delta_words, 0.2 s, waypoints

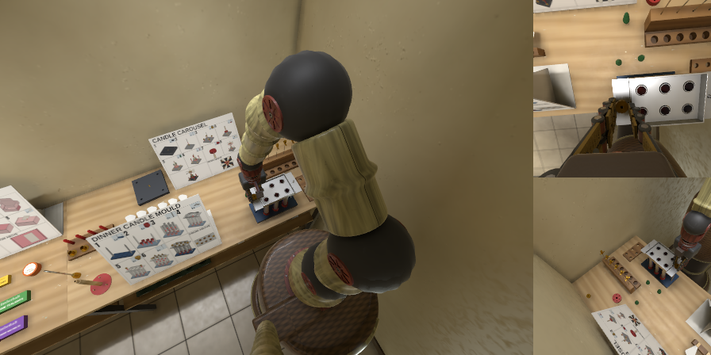R -50 832 394, 0 100 0, 92 0 39, 24. Base. Camera 1853, 0 87 50, 100 0 0

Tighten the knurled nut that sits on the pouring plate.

R left 1 up 1 away 1 cw 31 close 6 B500500500
